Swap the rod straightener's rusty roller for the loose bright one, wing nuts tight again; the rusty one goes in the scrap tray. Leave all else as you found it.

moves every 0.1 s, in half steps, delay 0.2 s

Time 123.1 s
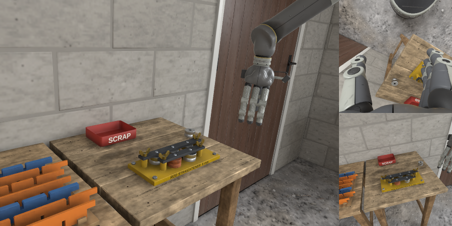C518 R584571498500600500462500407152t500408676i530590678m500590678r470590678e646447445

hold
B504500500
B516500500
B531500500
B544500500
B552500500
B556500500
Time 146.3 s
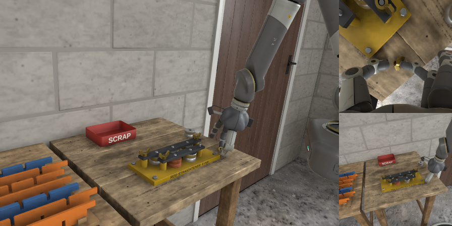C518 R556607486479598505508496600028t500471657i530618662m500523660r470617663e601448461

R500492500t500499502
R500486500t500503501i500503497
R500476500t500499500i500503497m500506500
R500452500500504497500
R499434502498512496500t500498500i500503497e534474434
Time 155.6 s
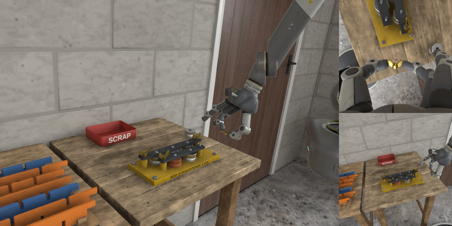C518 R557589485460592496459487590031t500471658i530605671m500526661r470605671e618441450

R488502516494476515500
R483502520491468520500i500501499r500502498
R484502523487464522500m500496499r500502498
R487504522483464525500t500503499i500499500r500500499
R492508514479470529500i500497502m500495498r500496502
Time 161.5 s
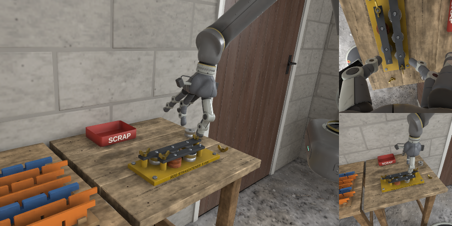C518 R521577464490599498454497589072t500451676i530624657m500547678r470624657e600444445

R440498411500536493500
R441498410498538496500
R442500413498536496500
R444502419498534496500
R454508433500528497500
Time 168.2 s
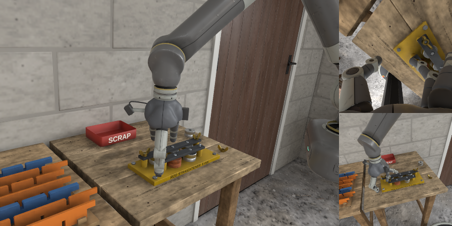C518 R504588422500600500504500600073t500451676i530624657m500548678r470624657e578454431

R505498545
R487500535
R485500521t500502496m500497496
R494492508t500507499i500498502m500489499r500498502
R503484500t500503495i500501500m500497495r500500499
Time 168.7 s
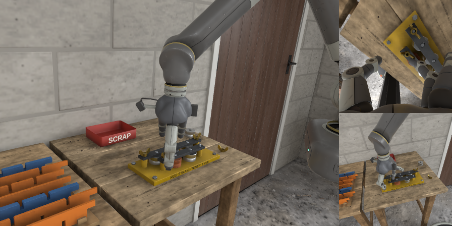C518 R506588431500600500504500600070t500452675i530624657m500546677r470624657e580453434

R504482501t500503500i500499500m500495499r500499500
R500486507t500510498i500496503m500486496r500495504
R491492516t500502494i500501499m500499493r500502499
R487498522t500500493
R487502525t500498492m500506493
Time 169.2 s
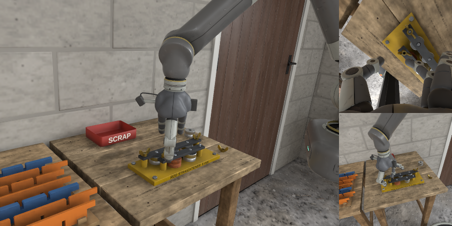C518 R505584433500600500504500600047t500461672i530618663m500532671r470622659e582452435

R488504524t500500494i500504496m500500493
R493506517m500497493
R496506509t500504495m500496496
R497504505t500501496m500496498
R499502502t500502497
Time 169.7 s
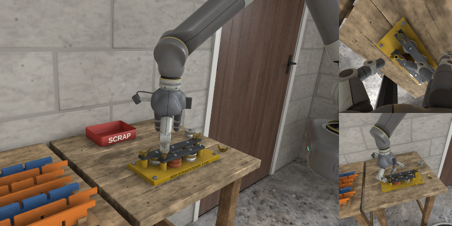C518 R503585438500600500504500600049t500462661i530621661m500534660r470625657e579454437

R500502500t500502499
Rt500503500m500498500
Rt500503500
Rt500503500
Ri500503497
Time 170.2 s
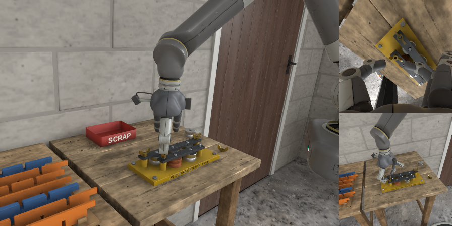C518 R502586438500600500504500600040t500467658i530620661m500530660r470625657e579454437

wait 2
R500510500500506500500i500503497
R500520500500512500500i500503497
R500518500i500503497e491506506
R500508500500502500500t500504500i500507494m500496500
R502502501t500505500m500495500
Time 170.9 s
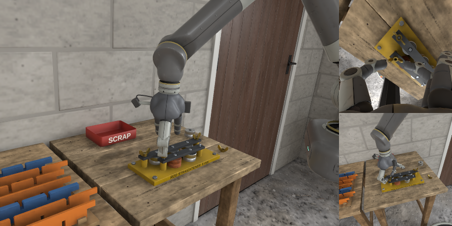C518 R502589438500600500509500600039t500467658i530617664m500530660r470625657e577455437

Rt500505500m500495500
Rt500504500m500495500
Rt500499500m500499500
Rt500501498i500499500m500495497r500498501
Rt500504497i500495504m500491495r500494505
Rt500506497i500492507m500488495r500493506
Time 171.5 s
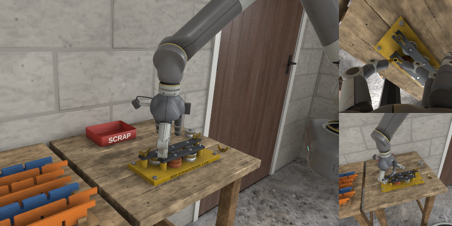C518 R502589439500600500509500600032t500471658i530624658m500526660r470625657e577455437

Ri500493505r500492506
R500500500500490500500t500508497i500494504r500492506
R500498500500482500500i500495504m500488495r500492506
R500496500500478500500i500492505r500492505
R498494499500478500500r500492505
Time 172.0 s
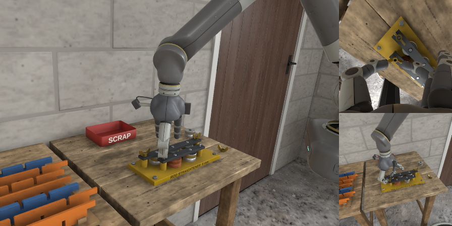C518 R503589439500600500504500600031t500470658i530611668m500525660r470614666e577455438

R500490500500488500500r500492505
R501482498500494500500i500496502r500492505
R502472487500482500500i500496502r500493504
R502468472500464500500i500495502r500496502
R501476454500440500500
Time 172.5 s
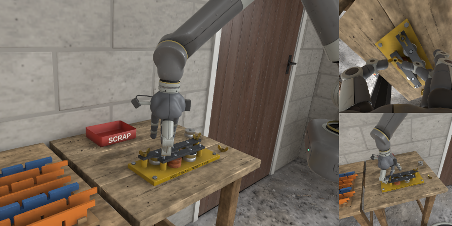C518 R503586438500600500489500599031t500471658i530603673m500525660r470602674e580454438

R501488442500422500500i500496502r500498500
R502496438500414500500i500495502r500498501
R503502436500414500500r500497501
R503518436498416499500
R503536441498420499500
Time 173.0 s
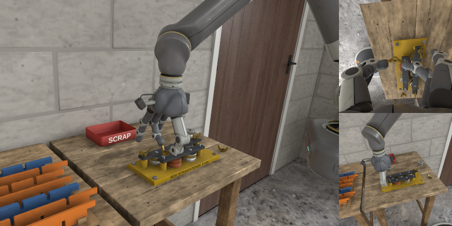C518 R503581424500600500430500571031t500471658i530596676m500525660r470597675e581453437

R502560462500448500500
R503576485500480500500
R501570498
R500550500499500502500e473522508
R500530500
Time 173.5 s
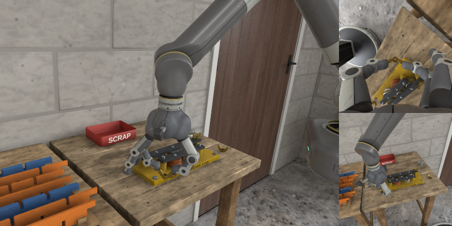C518 R504596413501600500404501529031t500471658i530594676m500525660r470595676e571460437

R502518501
R500510500
R500506500
hold
hold
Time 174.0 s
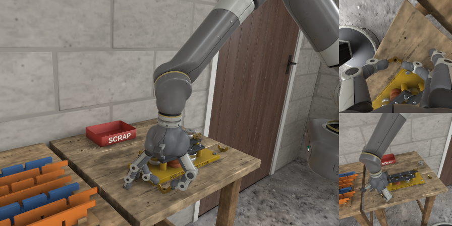C518 R504603413500600500404500529031t500471658i530594676m500525660r470595676e568462437

Rt500504498m500494498
Rt500500499m500499500
Rt500498500m500501500
Rt500497500m500503500
Rt500496500m500504500
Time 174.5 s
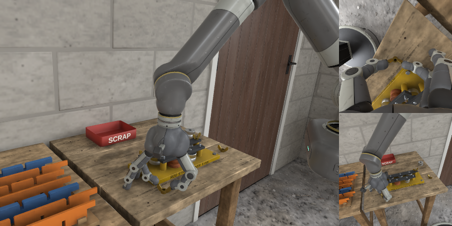C518 R504603413500600500404500529032t500470658i530594676m500526660r470595676e568462437

Rt500498500i500507497r500507497
Ri500516491m500502500r500517491
Ri500517491r500519489
R500496500i500516490r500516489
R500494500i500514490r500513490
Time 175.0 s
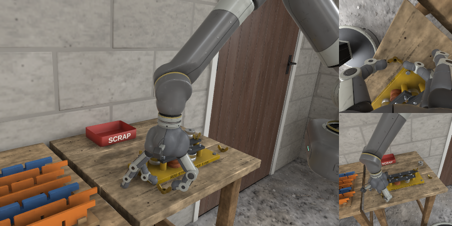C518 R504603413500600500404500529039t500467658i530604671m500529660r470606671e568462437

R500488500i500512491r500510492
R500482500
R500468500t500506500i500504496m500495500r500504497
R500450503
R508442520500508500500i500501499m500495500
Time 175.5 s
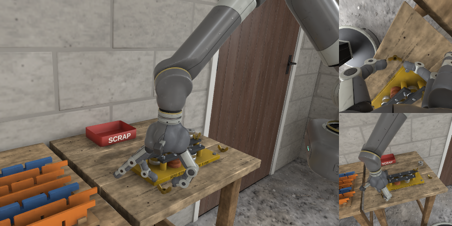C518 R504600413500600500404500529039t500467658i530624658m500530660r470623658e569461437

R519444550500520500500t500503500m500497500
R526458577500528500500t500500499i500500501m500497498r500500499
R533480592500534500500t500506497i500494505m500488495r500498502
R534496597502538501500t500500499i500499500m500497499r500501499
R533502596502536501500t500505498i500499501m500492497r500501499
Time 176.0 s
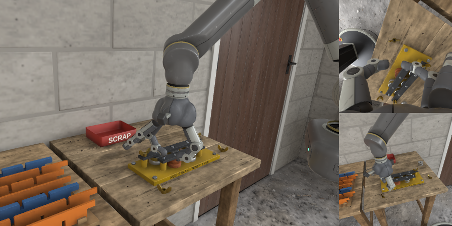C518 R509586429499600500412499548023t500474657i530623659m500521658r470621660e583452441

R531510588503534500500t500499502i500508493m500506503r500504496
R527520576503530500500i500505496
R519528553500520500500i500504497
R510532531500510500500r500505496
R504530515503506500500
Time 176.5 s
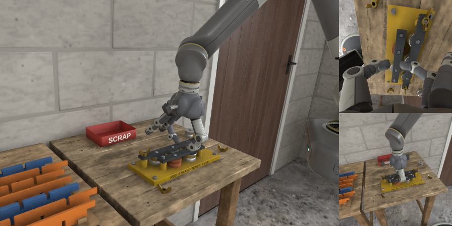C518 R517590450498600501430498571024t500475658i530624658m500522660r470621661e587450446

R502522504
R501512498r500501499
R500508500
hold
R500502500
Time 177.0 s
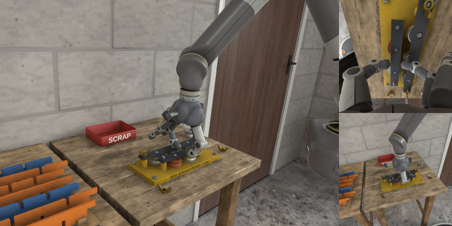C518 R517596452498600502432497573025t500474658i530624658m500523660r470625657e584452447

Rt500505500m500496500
Rt500504500
Rt500505498i500499500m500493497r500497502
Rt500502500i500501499m500497500r500499500
Rt500500499m500497499
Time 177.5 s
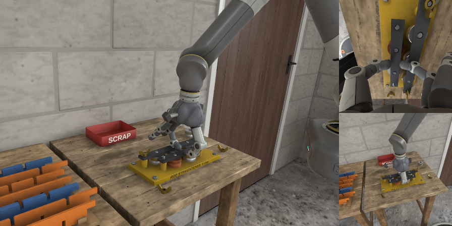C518 R517596453498600502432497573018t500478658i530623659m500520660r470624658e584452447

Rt500507496i500501499m500487494r500497503
Rt500513492i500497503m500478487r500496504
Rt500517490i500493506m500474483r500492506
Ri500492506r500492506
Rt500518490i500492506m500472483r500492506
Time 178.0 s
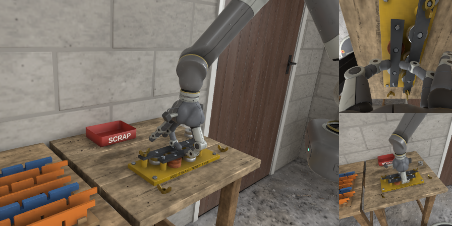C518 R517596453498600502432497573018t500478658i530618663m500519660r470619662e584452447

Ri500493505r500492505
Ri500494504r500492505
Rr500492505
Ri500497502r500492505
R500500500i500496502m500472482r500492505
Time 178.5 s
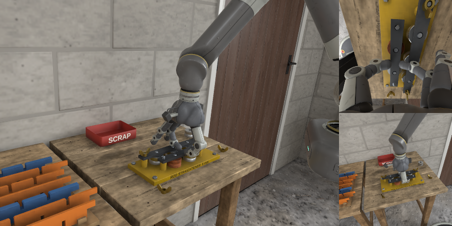C518 R517596453498600502432497573018t500478658i530608670m500519660r470606670e584452447

R500498500r500491504
hold
R500496500t500518489i500496502r500496502
R500494500
R500490500i500496502
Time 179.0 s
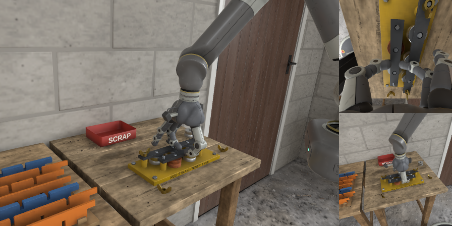C518 R517595453498600502432497573017t500478659i530603673m500519660r470595676e584452447

R500484500
R500480500t500518488i500497501
R500476500
R497474500499498502500i500497501
R478472504500490500500i500497501
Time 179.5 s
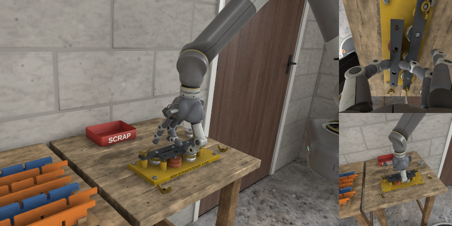C518 R517592453498600502432497573017t500478659i530598675m500518660r470595676e586451446

R455474508502480501500
R429482514502468501500
R411490518502458504500
R403496520502456504500e450540533
R401498519502456504500
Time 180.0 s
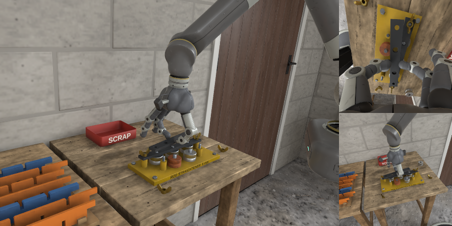C518 R502586455496600503416495555017t500478659i530595676m500518660r470595676e581454449

R401500519501456506500
R404502518501456506500
R407514518501458506500
R415530516501462506500
R446552511501476506500
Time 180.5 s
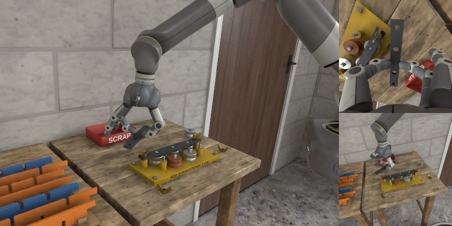C518 R478587460493600501402492519017t500478659i530595676m500518660r470595676e569465456

R478566504501490506500
R494560501
R500546500
R503528500
R504516498
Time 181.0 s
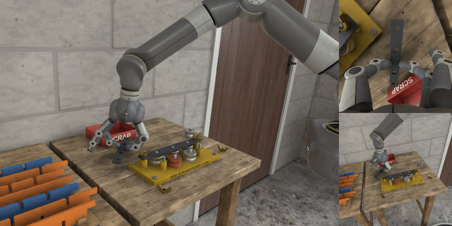C518 R467603462490599500401490503017t500478659i530595676m500518660r470595676e557480461

R501506498500500500500
R501504498
hold
hold
R500500500t500514491m500479488
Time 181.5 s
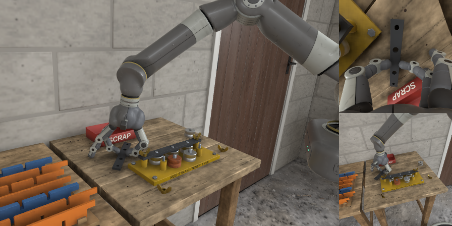C518 R468606462490599500401490503017t500478659i530595676m500518660r470595676e557481461

Rt500505498m500492497
Rt500499500m500501500
Rt500497500m500502500
R502500501t500496500m500504499
Rt500495500i500509496m500505500r500508496
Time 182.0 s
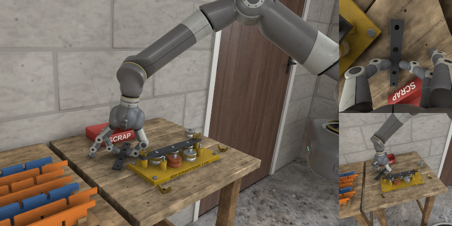C518 R468606462490599500401490503018t500477659i530595676m500519661r470595676e557482461

Rt500497500i500517491r500517491
Rt500499499i500517490r500519489
Ri500516489r500516489
R500496500t500501500i500514489r500512491
R500492500t500501500i500511492r500510492
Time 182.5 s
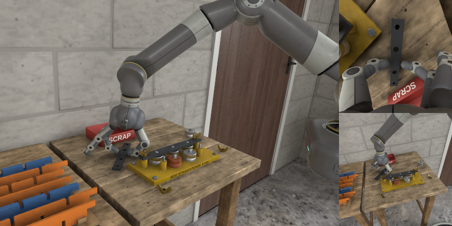C518 R468606462490599500401490503027t500474658i530613666m500524661r470614666e557481461

R500484500i500507495
R500474500t500496500m500504500r500503497
R500450500t500493500m500507500r500502498
R508430496500494500500
R543430484500466497500
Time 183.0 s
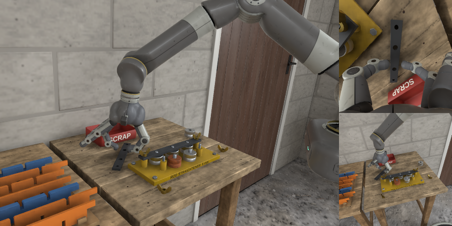C518 R468599462490599500401490503032t500471658i530624657m500527661r470624658e559478460

R581444472500436493500
R603468465503420492500e565446519
R614490460503412492500e563454518
R615502459504410491500
R609506459504414491500
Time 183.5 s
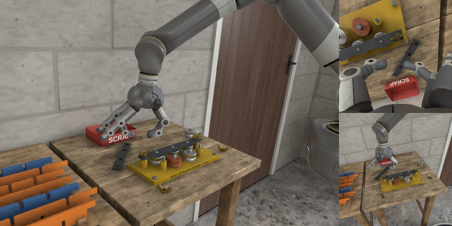C518 R489587454494600498415494447040t500468658i530624657m500531661r470625657e575463463

R592516467505428493500
R568526477503446495500
R536536487501470496500
R511540495
R500536500
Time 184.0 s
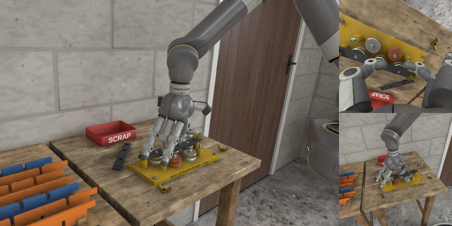C518 R511592446499600500460500409040t500467658i530624657m500531661r470625657e583457463

R500524500
R500514500
R500508500t500507500m500495499
Rm500494499
Rt500502500
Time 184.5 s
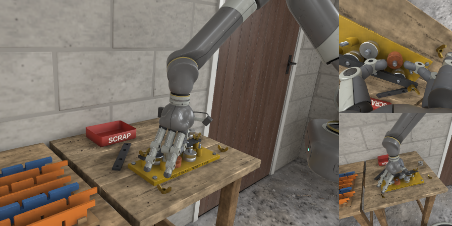C518 R511598446500600500460500409039t500468658i530624657m500531661r470625657e580460464

Rt500503498m500495498r500499501
Rt500510495i500497503m500485493r500494505
Rt500517491i500493506m500476487r500493506
Rt500519490i500491507m500472485r500492506
Rt500520490i500490508r500492506
Ri500493505r500492506
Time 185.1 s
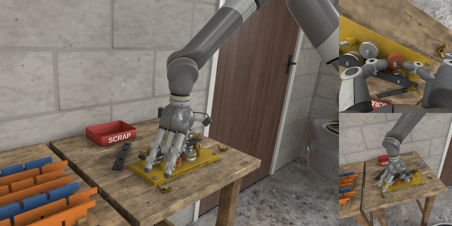C518 R511598446500600500459500409035t500470659i530619662m500528660r470619662e580460464

Ri500497502r500492505
Ri500498501r500492505
Ri500497502r500492505
Ri500496502r500492505
R500498500i500496503r500492505
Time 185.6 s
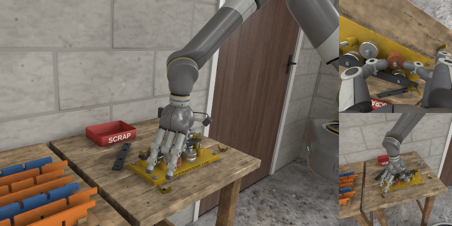C518 R511598446500600500459500409034t500470659i530609670m500528660r470607670e580460464

hold
R501496498
R501492498i500502498r500499500
R500488500
R500480500
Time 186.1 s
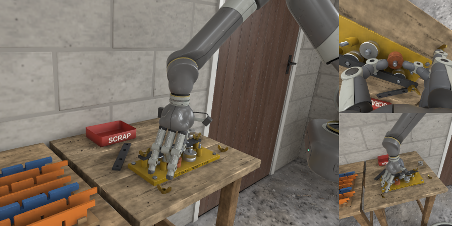C518 R511598446500600500459500409034t500470659i530605672m500527661r470598675e580460464

R500474500m500472484r500498501
R500468500
R498466499
R500464500
R496462502
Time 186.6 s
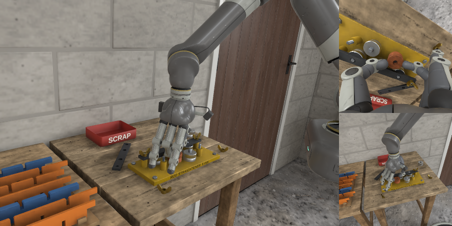C518 R511593446500600500460500409034t500470659i530602674m500527661r470596676e583458463

R478462517500502500500
R457466536500504500500
R435476554500506500500
R420488566500506500500
R414496569500506500500
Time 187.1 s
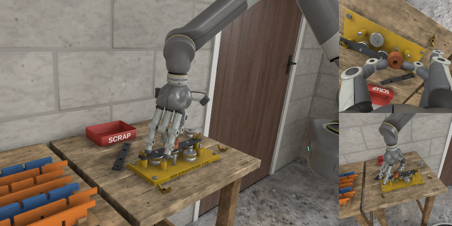C518 R504582452500600500458500409034t500470659i530602674m500527661r470596676e584458464

R414500569500506500500
R416500571502508501500
R416500571502508501500e447562524
R414498569502506501500e446568521
R416498568500506503500
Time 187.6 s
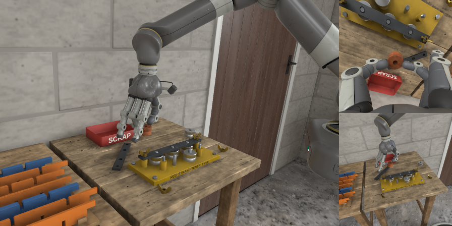C518 R480581471501600500452500412034t500470659i530602674m500527661r470596676e569474471

R423500561500506503500
R432502555502506501500
R443508546
R456516535503502502500
R472518522502502504500
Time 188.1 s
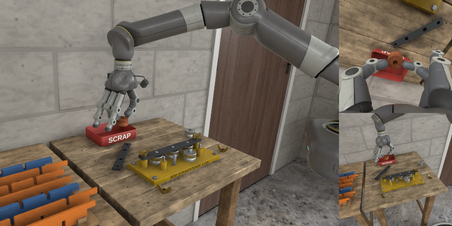C518 R460582488501600499447500415034t500470659i530602674m500527661r470596676e553496472

R489514509
R499508502
R500504500
hold
R500500500
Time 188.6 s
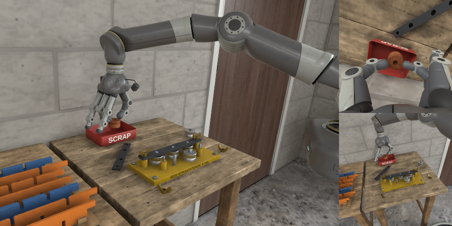C518 R455587492500600500446500416034t500470659i530602674m500527661r470596676e550502472

hold
hold
hold
R495504504
R493514507500498500500
R494532505
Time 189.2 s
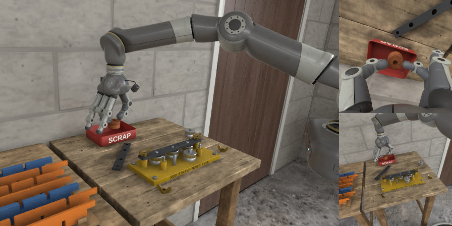C518 R454587492500600500446500416034t500470659i530602674m500527661r470596676e550503471

R498542503
R500538500
R500532500
R502522501
R502514501
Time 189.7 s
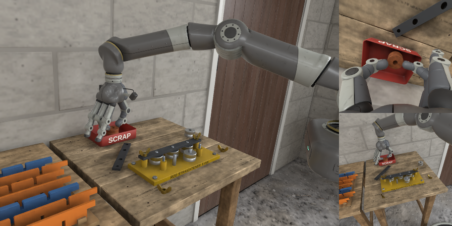C518 R453597493500600500447500415034t500470659i530602674m500527661r470596676e548509472

R500508500
R500504500
hold
hold
R500498500
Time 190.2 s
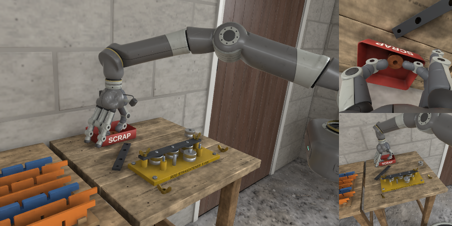C518 R453600493500600500447500415034t500470659i530602674m500527661r470596676e548510472

hold
R500500500t500515492i500505497m500478490r500499500
Rt500505497i500502499m500492497r500499500
Rt500499500i500501500m500501500r500501500
Rt500498500i500499500m500502500r500501500
R501500498t500496500m500504500
